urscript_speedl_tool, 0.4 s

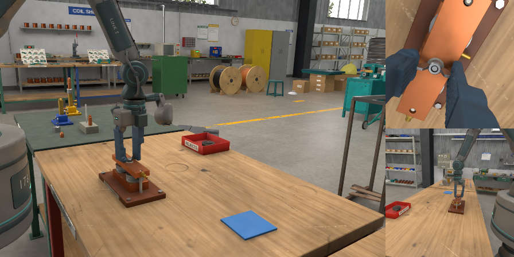R -167 333 945, -1 100 0, 72 0 69, 37. Base. Camera 432, 1 25 97, 100 -2 0

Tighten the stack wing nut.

speedl(in_tool([-0.025, -0.006, 0.000, 0.00, -0.01, 1.38]), a=5)
rq_move(192)
set_base([0.000, 0.000, 0.000])
